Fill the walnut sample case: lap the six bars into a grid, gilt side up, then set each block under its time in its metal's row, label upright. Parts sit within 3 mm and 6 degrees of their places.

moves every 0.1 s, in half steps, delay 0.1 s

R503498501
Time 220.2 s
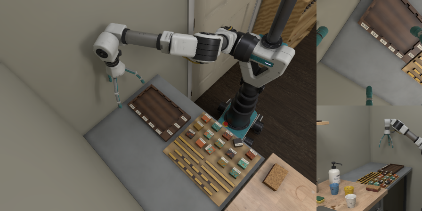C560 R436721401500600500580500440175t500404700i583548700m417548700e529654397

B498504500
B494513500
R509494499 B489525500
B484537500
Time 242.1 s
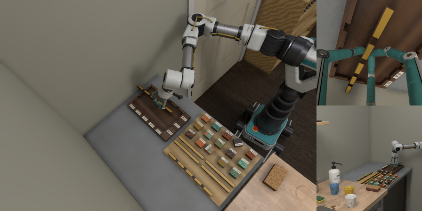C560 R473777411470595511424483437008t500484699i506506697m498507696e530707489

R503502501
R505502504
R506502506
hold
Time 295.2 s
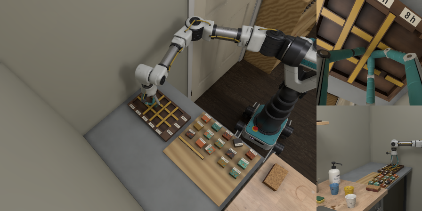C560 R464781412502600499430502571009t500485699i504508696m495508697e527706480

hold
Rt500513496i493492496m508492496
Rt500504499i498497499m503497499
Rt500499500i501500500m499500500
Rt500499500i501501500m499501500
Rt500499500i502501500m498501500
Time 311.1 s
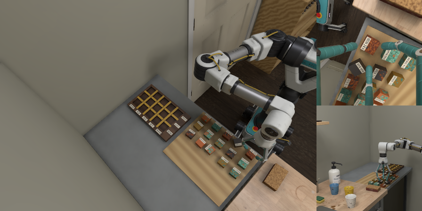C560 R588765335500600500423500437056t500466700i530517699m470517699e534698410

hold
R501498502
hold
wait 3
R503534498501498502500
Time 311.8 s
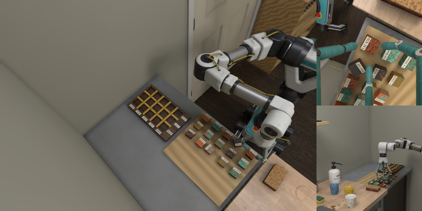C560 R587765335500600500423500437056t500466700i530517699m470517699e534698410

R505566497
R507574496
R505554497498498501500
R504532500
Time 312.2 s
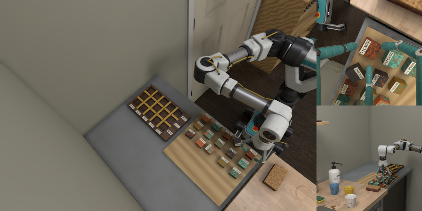C560 R588774335500600501423500436056t500466700i530517699m470517699e534702409

R503520501
R503510501500500500500
hold
hold
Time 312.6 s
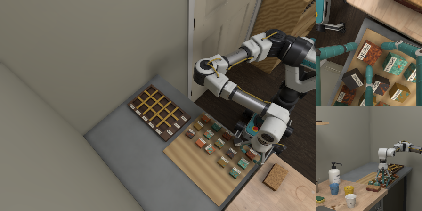C560 R588778334500600500424500436056t500466700i530517699m470517699e534705408

R503498501
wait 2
Rt500506500i496497500m505498500
Rt500511500i491494500m510495500
Rt500504499i496497499m505498499
Rt500507498i490495498m509494498
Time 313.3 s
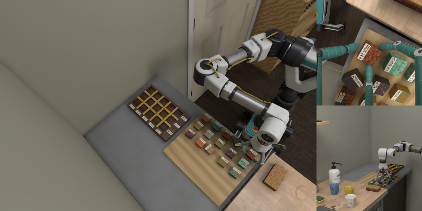C560 R588779334500600500423500436045t500472700i526514699m475515699e534705408

Rt500510497i485493496m514492496
hold
R503482501t500508498i487493496m514494496
R503456501t500505499i486494496m515495496
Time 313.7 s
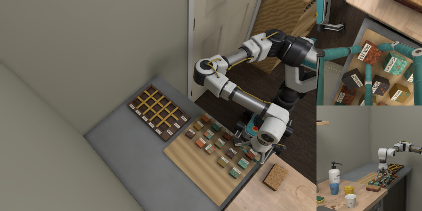C560 R588779334500600500423500436038t500478698i524512699m476512699e534705408

R482436512
R444430534m515496496e475468561
R403444556499498503500e462476596
R375464572501498504500e458490615
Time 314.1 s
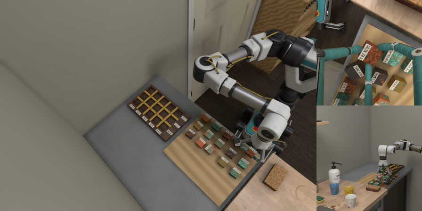C560 R584770336500600500423500436038t500478698i524512699m476512699e532701412

R365482578501498504500i485495496e460504626
R360492579501498504500m515496496e467510626
R359496580502498506500
R360498581i484496496m516496496
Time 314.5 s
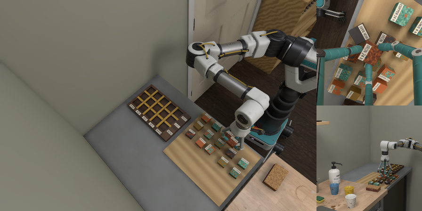C560 R562766349498600499424498435038t500478698i524512699m476512699e526700433

R359498580502498506500
R360498579
R360498579502498506500t500504499i485496496m515497496e500514603
R359496580502498506500e504510595
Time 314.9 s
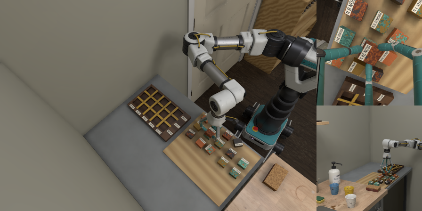C560 R537766362496600499425496434038t500478698i524512699m476513699e523704452

R359496580502498506500m516497496e508508586
R361496580502498506500i484496496
R359498580502498506500
R360498579502498506500i484497496
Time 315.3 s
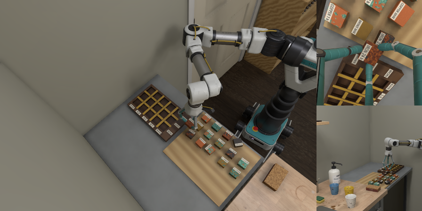C560 R512766376493600500426495433038t500478698i524513699m477513699e525705467

R359496580500498507500t500503499
R359496580m515497496
R360496581499498506500
R359496580502498506500e503502512
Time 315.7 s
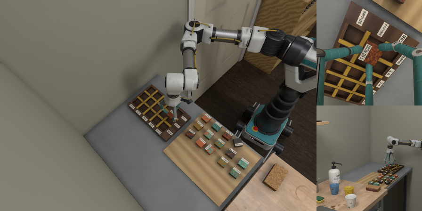C560 R488766390491600500427493432038t500478698i524513699m477513699e526707476

R360498579502498506500m516497496e501498502
R361496580502498506500e497494492
R365498578500498507500
R370500575500498507500t500502499
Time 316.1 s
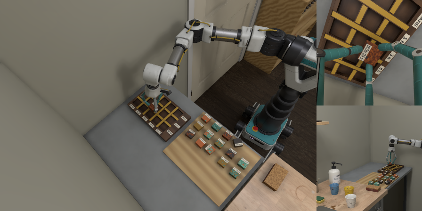C560 R463766404489599500428492431038t500478698i524513699m476513699e526707477

R390504562m516498496
R419514548502498506500t500502500
R450518530i484497496
hold
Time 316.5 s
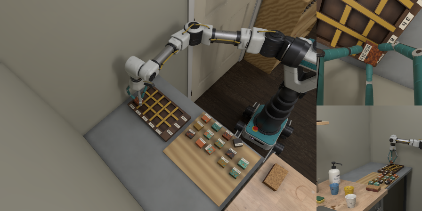C560 R443768415487599500429491430038t500478698i524513699m477514699e525707472

R494502506
hold
hold
Rt500501500
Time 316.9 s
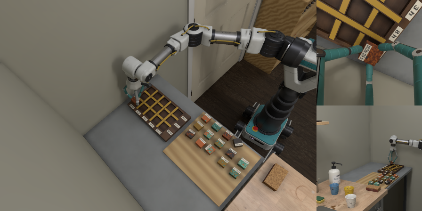C560 R439770417485599500429490430038t500478698i524513699m477514699e525708471

Ri483498496
hold
hold
R504496500
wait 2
R508508502498502501500
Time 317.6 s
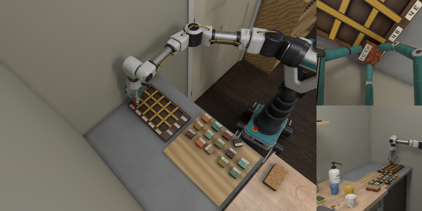C560 R439770417485599500429490430039t500478699i524513699m476514699e525708471

R509518503498504501500
R508522505
R507516503
R510510501
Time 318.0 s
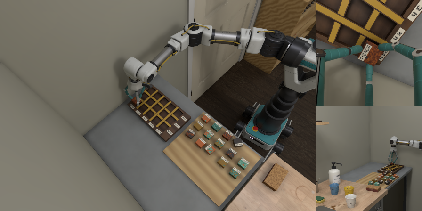C560 R440773417485599500428489431039t500478699i524513699m476514699e525709473

R514504500
R512502500499500498500
R506502501500500496500
R498506501500502488500
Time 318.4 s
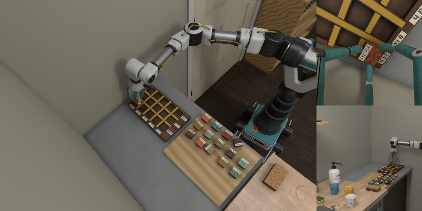C560 R441774417485599500428489431039t500478699i524514699m476514699e526710474

R493510500500502481500
R490512499500500478500
R493510500500500481500
R498506501501500487500
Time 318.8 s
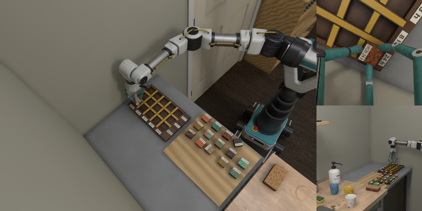C560 R440777417496600500427497432039t500478699i524514699m476514699e524709466

hold
hold
hold
hold
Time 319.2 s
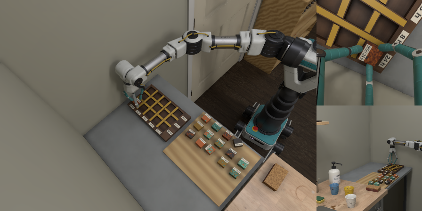C560 R440777417500600500427500432039t500478699i524514699m476514699e523709460

Ri488497497m513498497
Ri496499499m504499499
Rt500499500i501500500m499500500
Rt500498500i501501500m499501500
Rt500497500i501501500m499501500
Rt500497500i502502500m498502500
Rt500496500i503503500m497503500
Rt500496500i502502500m498502500
